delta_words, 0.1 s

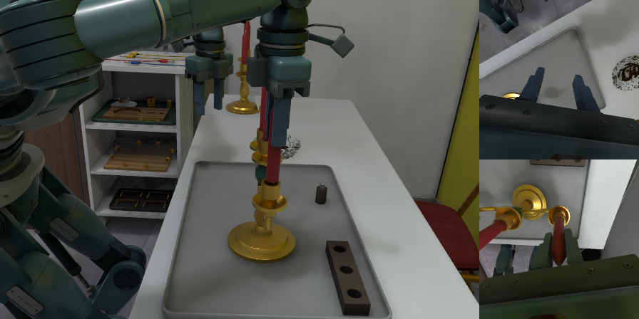R 62 242 626, 0 100 0, 25 0 -97, 19. L -59 328 1016, 0 100 0, 66 0 75, 48. Base. Camera 519, 1 41 91, 100 -4 0

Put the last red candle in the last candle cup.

R left 1 down 8 tipaway 0 close 5 L right 0
